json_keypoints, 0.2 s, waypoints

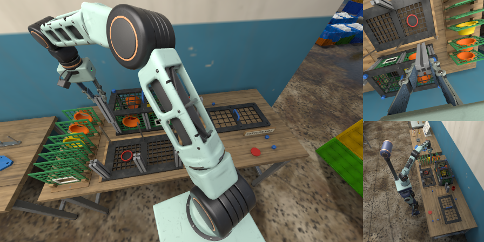R 586 293 391, 16 -4 -99, 19 98 -1, 31. Base. Head -20 50. Camera -8 108 818, 60 -22 -77, -34 -94 0
{"arm": {"points": [566.9, 297.8, 509.4, 581.5, 267.7, 391.3, 591.0, 318.0, 390.8]}, "base": [0.0, 0.0, 0.000], "head": [-0.349, 0.874]}

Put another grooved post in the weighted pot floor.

{"arm": {"points": [567.8, 349.1, 507.1, 584.7, 326.2, 389.1, 591.6, 363.0, 388.9]}, "base": [-0.2, 0.1, 0.000]}
